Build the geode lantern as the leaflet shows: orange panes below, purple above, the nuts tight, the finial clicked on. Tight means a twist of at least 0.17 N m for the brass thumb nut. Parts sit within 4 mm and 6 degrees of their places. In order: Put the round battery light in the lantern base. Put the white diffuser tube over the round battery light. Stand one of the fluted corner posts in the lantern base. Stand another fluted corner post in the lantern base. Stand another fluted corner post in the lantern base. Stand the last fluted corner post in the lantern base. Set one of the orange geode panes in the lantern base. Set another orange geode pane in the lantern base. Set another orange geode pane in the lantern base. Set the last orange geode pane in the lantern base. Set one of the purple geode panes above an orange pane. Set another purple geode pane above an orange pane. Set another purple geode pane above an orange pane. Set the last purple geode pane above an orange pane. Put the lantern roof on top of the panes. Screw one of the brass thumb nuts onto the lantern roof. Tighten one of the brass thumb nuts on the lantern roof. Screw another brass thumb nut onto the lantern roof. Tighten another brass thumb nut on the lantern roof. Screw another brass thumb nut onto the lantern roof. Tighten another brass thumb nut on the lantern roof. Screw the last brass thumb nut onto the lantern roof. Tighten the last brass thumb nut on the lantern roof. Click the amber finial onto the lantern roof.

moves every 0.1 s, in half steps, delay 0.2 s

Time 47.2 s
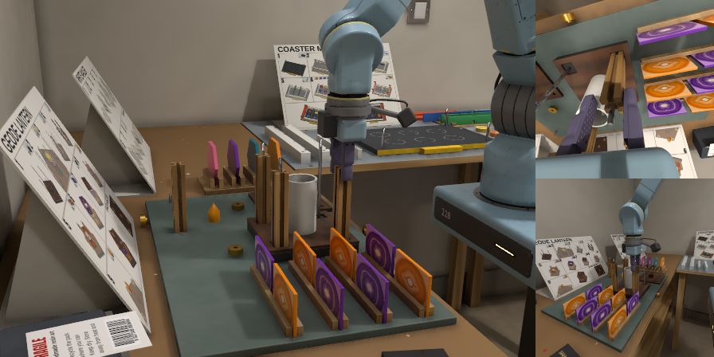C516 R529561470499600500527500404034e583453491

R470416510
R444446517
R412484527
R393512534500502500500
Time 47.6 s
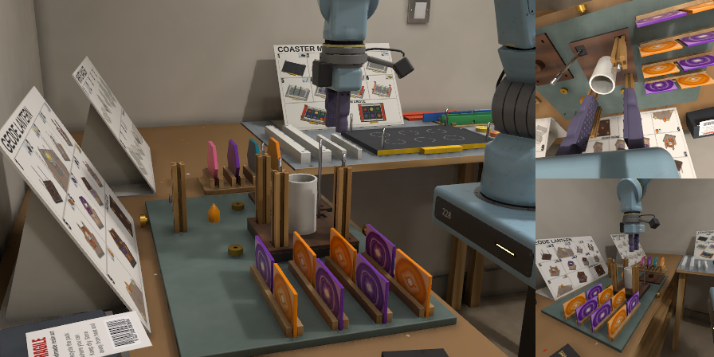C516 R522543472499600500527500404034e588450496

R383526538
R383528538500502500500
R381526538
R381528538500502500500
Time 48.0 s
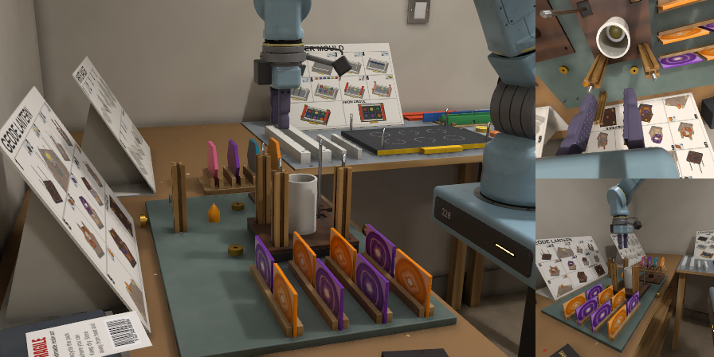C516 R498547479500600500526500403034e569459494

R383528536
R385526536500502502500
R391526534
R408524529
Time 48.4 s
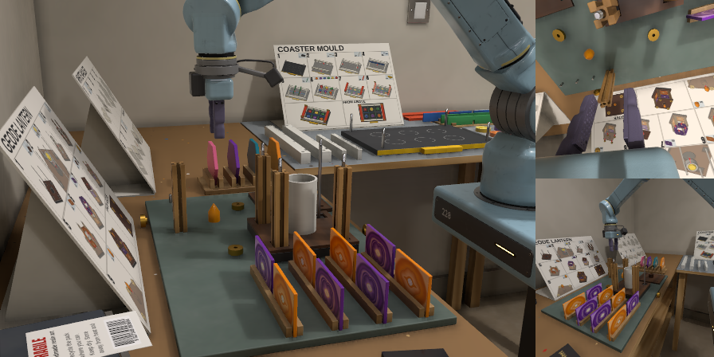C516 R472552487500600500524500403034e549475495

R440530519
R468534510498502500500
R488520502
hold
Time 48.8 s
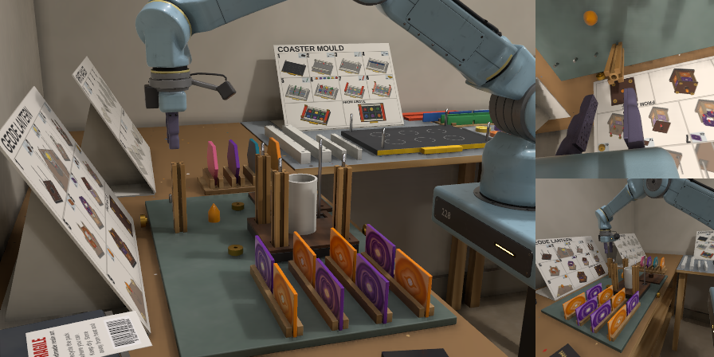C516 R458559492500600500524500403034e537488497

hold
R500500500
R502504500
R510516498502496502500
R518528498502494502500
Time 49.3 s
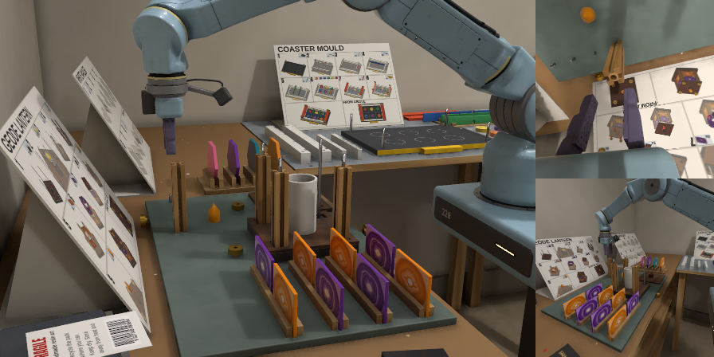C516 R458559492500600499523500403034e536489498

R516534500500496500500
R506534502
R500534502500498500500
R500532502
